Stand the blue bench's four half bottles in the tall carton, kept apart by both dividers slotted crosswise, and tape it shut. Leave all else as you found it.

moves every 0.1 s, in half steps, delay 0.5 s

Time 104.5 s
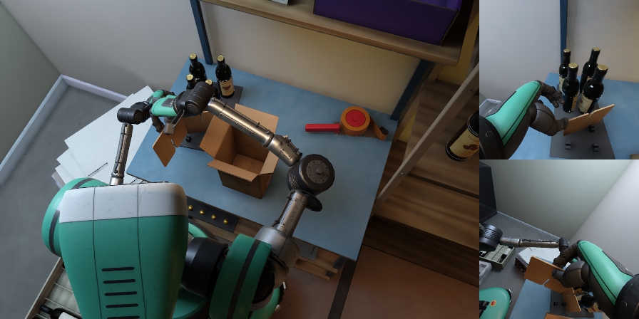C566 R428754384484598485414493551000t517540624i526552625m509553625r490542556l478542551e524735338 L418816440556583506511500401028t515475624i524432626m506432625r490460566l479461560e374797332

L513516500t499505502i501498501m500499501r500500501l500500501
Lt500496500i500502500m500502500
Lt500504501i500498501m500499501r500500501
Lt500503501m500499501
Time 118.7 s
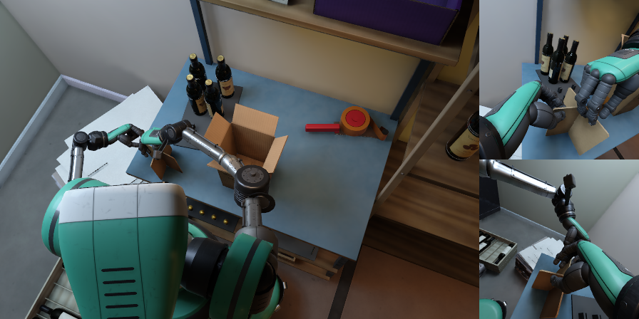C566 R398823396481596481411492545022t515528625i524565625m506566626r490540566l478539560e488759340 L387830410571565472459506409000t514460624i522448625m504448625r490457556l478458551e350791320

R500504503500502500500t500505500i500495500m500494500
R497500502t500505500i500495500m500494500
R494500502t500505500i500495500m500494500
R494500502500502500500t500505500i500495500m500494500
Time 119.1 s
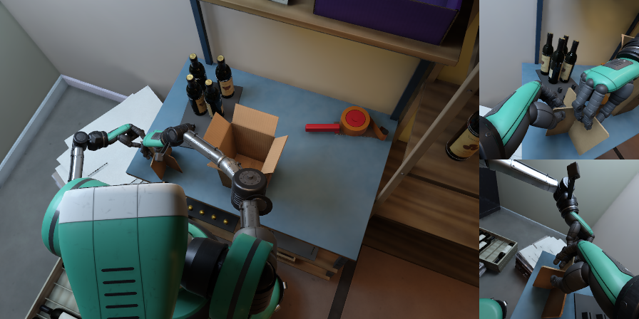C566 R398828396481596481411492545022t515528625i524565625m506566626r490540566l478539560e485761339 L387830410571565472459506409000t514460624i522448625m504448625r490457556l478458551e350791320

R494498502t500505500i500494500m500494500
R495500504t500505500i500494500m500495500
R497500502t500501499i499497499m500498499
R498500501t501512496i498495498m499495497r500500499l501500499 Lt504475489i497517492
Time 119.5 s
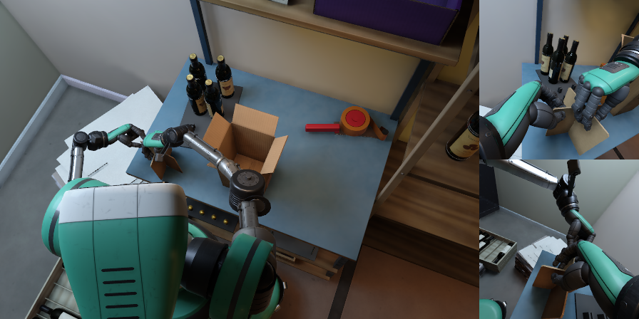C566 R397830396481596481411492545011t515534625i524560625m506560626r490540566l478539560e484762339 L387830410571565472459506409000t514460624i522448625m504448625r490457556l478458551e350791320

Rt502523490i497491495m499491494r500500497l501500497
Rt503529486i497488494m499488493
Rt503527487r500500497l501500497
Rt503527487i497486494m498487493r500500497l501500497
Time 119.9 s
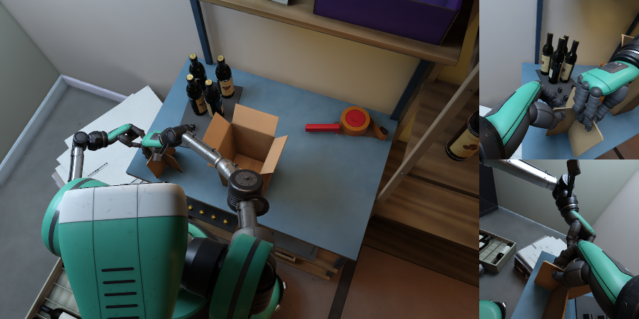C566 R396830396481596481412492546001t515538625i525554626m507553626r490540566l478539560e483762339 L387830410571565472459506409000t514460624i522448625m504448625r490457556l478458551e350791320

hold
Ri496487494r500500497l500500498
R500502500l500500498
R500506500r500501497l500501498
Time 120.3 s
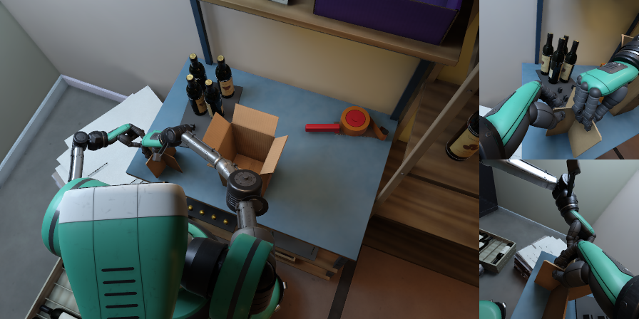C566 R396830396481596481412492546000t516540624i524553625m507552625r490540563l479539557e482762339 L387830410571565472459506409000t514460624i522448625m504448625r490457556l478458551e350791320

R500508500
R501508502
R501506502r499501499l500501499
hold
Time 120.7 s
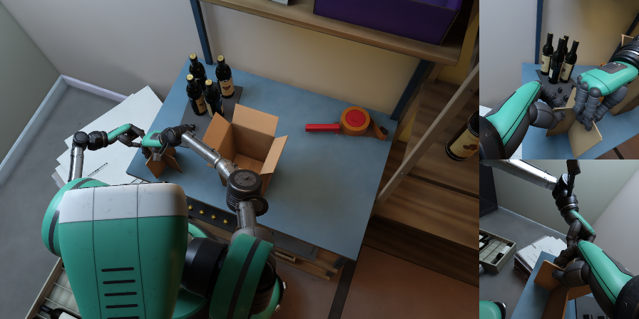C566 R396830396481596481412492546000t516540624i524553625m508552625r491540560l479539554e482762339 L387830410571565472459506409000t514460624i522448625m504448625r490457556l478458551e350791320

hold
R500504500t502522491i499489496m498489495r500501499l500501499 L500502500t502487495i499509496m501506497
R500502500t501518493i500491497m498491496 L500500500t500499500i500501500m500501500
R500500500t501516494i500492497m498492496r500501499 L498498501t500501500i500499500m500499500
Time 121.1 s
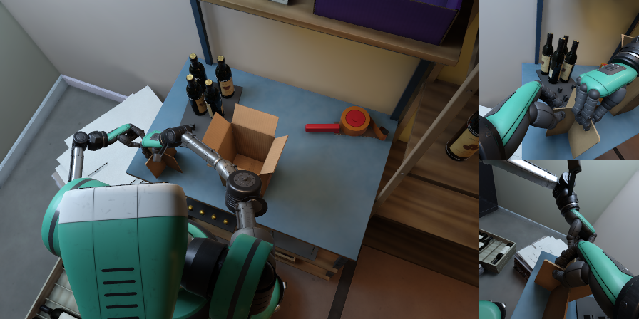C566 R396831396481596481412492546000t516541624i522553625m508552625r491541557l479540552e481762338 L387830410571565472459506409000t514460624i522448625m504448625r490457556l478458551e350791320

R500498500t500514494i499493497m498493496r500501499 L497498502t500501500i500498500m499498500
R502492499t500513495i498494498m499494497 L494494502t500501499i499498499m499498499
R502484499i498495498m499494497 L492490503t500502500i499498500m499497500
R502476499t501512496i499496498m499494497 L488486504t501509500i500490500m501491500r500501504l501502502
R500474500t501511496 L485486506t501512500i501487500m502488500r500501503l500501502
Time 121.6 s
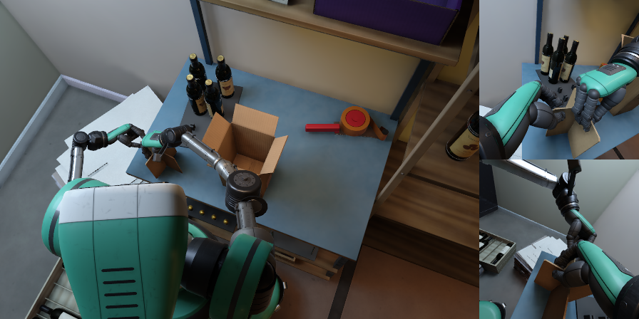C566 R396830397481596481412492546000t516540624i524553625m507552625r490542556l478541551e481762338 L387830410571565472459506409000t513462624i522447626m504447625r490457556l478458551e350791320

R500478500m500495497 L485486506t501510500i502489500m502490500r500502507l500501504
R500486500i499496499 L486486505i502494500m502494500r500501504l500501503
R500492500 L488488504l501502504
Rt500510497 L492492503r500500502l501502503
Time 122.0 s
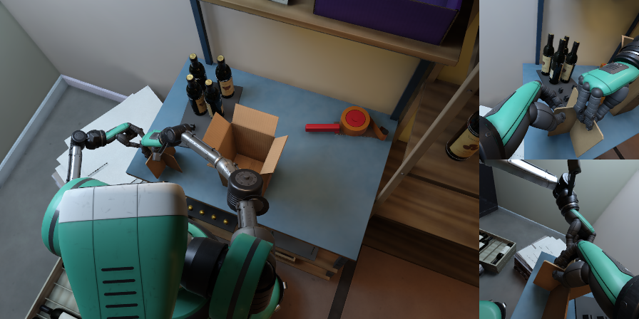C566 R396828396481596481412492546000t515540624i524553625m506552625r490543556l478542551e483762339 L386828411571565472459506409005t513464624i521444625m503443625r490457556l478458551e349790321

L497496502r500500502l501501503
Lr500500502
Rm499495498 Lr500500502
Ll500499501
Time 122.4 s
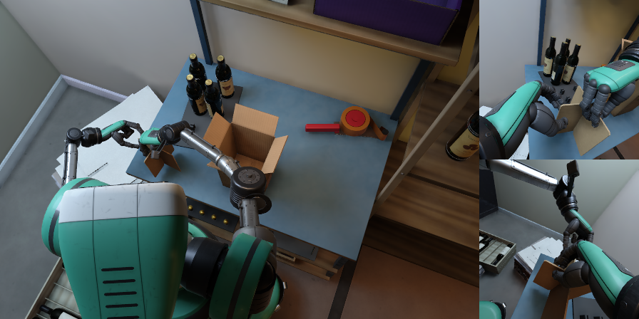C566 R396824396481596481412492546000t515540624i524554625m506553625r490543556l478542551e485760340 L382826412571565472459506409028t514475624i523432625m505432625r490459562l478460555e348789322

R500496500 L499498498t501504500i500496500m501496500
R500474500e512482509 L490490503t501509500i500490500m501490500l500500501
R502448499 L480478507t500512500i500488500m500488500
R502420499 L477472509501500502500
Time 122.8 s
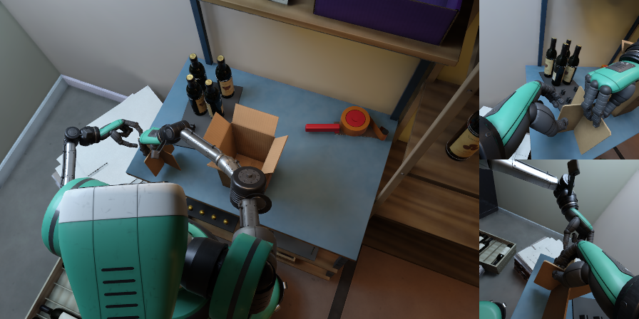C566 R396824397481596481412492546000t515540624i524554625m506553625r490543556l478542551e485760340 L382825412571565472459506409029t514475624i523431625m506431625r490459565l479461558e347789322

R499398498 L477468509502502503500
R500388500e527442520 L480460507505502506500
R500386497 L482452506506504511500
R500386497 L488448504508504514500
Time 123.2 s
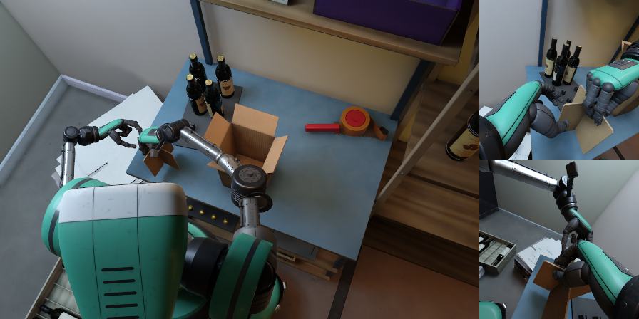C566 R396821397481596481412492546000t515540624i524554625m506553626r490543556l478542551e486759340 L380824413571565472459506409042t515481624i523425625m507424625r490459566l479461560e347789323

R499384498 L495444504510506517500
R500386500e509436508 L500444500512506519500
R502386499e503422510 L500444500512506519500
R502386499e504414505 L502446499512506519500
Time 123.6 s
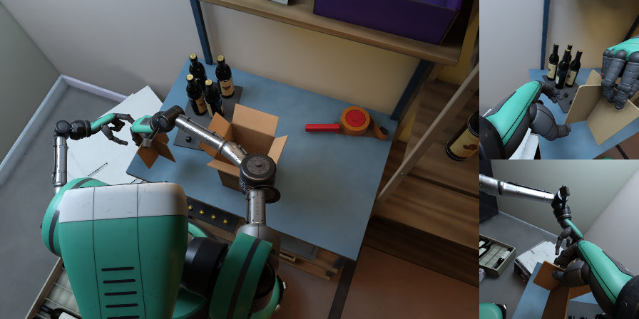C566 R396800397481596481412492547000t515540624i524554625m506553626r490543556l478542551e492749344 L376816415568568473458506409054t515488624i523419625m506418625r490459566l479461560e344787324

R502386499e498418501 L502446499509506518500e488490501
R509388498e502420496 L502446499509506518500e480480510
R521392494e511430492 L505446504512506519500
R550410490500498500500e539458489 L512452509512506519500
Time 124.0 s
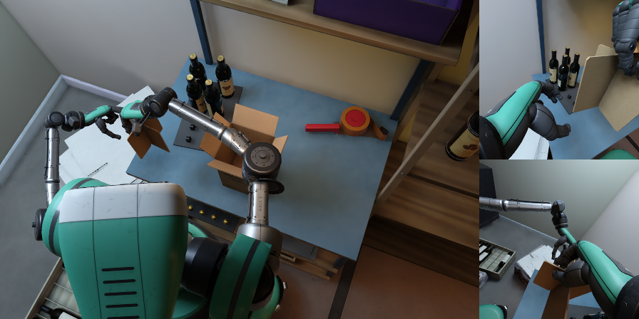C566 R396776397481596481412491547000t515540624i524554625m506553626r490543556l478542551e495737347 L374805415558578476454507411055t515488624i523419625m506418625r490459566l479461560e339783324

R578432484500496500500e562480486 L521456514512506519500
R601458482500496500500e583496481 L537460527513508520500
R613484481498496501500e591508475 L554470539513508520500
R616498481497494500500e591514468 L567482550513506520500
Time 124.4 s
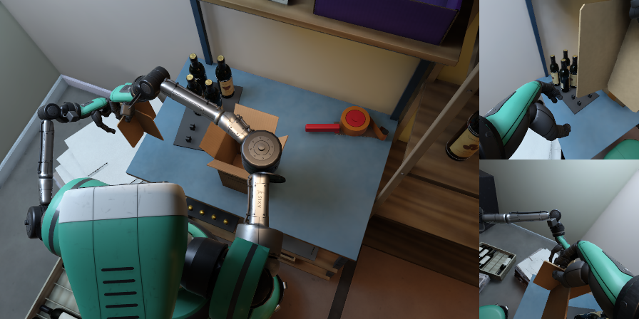C566 R397753396481596481412492547000t515540624i524554625m506553626r490543556l478542551e495720347 L374794415546587480449507414055t515488624i523419625m506418625r490459566l479461560e335780325

R616502481497494500500e585520464 L572494556510504517500
R613502481499494498500e580522460 L574498560509504516500
R612502479500494500500e577518456 L574500560509504516500e532482573
R613504478e571516452 L576502558511504514500e548496571
